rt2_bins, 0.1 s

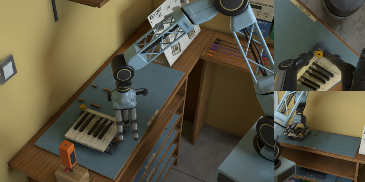R 626 232 91, 0 0 -100, -76 64 0, 35, tips 0 -30 176, 30 124 158, 0 28 178, -30 124 157. Camera -124 1021 1223, 49 -57 -67, -76 -65 0

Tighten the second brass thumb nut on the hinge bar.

0 128 128 127 128 128 163 196 128 128 128 128 128 128 128 128 128 128 128 128
